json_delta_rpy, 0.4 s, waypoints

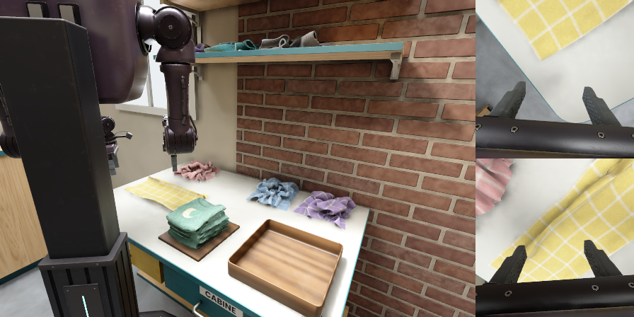R 446 -142 127, 0 0 -100, -98 -19 0, 80. L 428 121 127, 4 -5 -100, -98 -19 -2, 80. Base. Camera -656 -317 530, 94 -11 -32, -11 -99 1

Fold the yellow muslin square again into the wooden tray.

{"right": {"position": {"x": -4.5, "y": 8.0, "z": -23.1}, "rotation": {"roll": 0.0, "pitch": 0.1, "yaw": 13.3}, "grip": 0.70}, "left": {"position": {"x": -28.3, "y": -57.2, "z": -22.0}, "rotation": {"roll": -4.1, "pitch": -1.5, "yaw": 12.9}}, "base": {"forward": 0.0, "left": 0.2, "turn_left": 0.0}}
